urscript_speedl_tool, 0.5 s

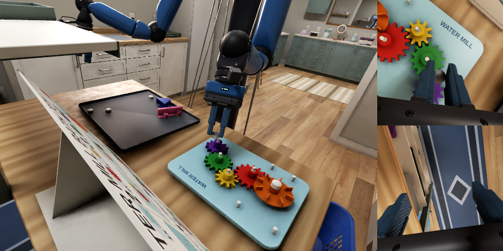R -481 256 990, -17 98 -7, -70 -7 71, 94. L 97 272 437, -13 87 -47, -96 0 27, 19. Camera 377, 5 51 86, 100 -9 0

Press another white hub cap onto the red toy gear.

speedl(in_tool([0.000, 0.000, 0.000, 0.00, 0.00, 0.00]), a=5) # right
rq_move(0) # right
speedl(in_tool([0.059, -0.183, 0.069, 0.20, 0.05, -0.37]), a=5) # left
rq_move(255) # left
